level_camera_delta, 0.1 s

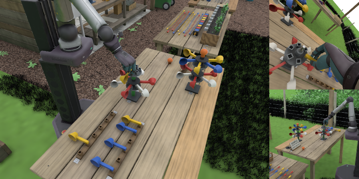R -19 589 809, 3 100 0, 90 -2 -43, 7, tips 15 35 124, 23 57 125, 5 56 126, -10 43 56, -22 41 51. Base. Camera 827, 1 66 75, 100 -2 0

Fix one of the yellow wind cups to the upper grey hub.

R500502500500500500502t500498500i500502500m500502500r500500500l501499501 B500500500
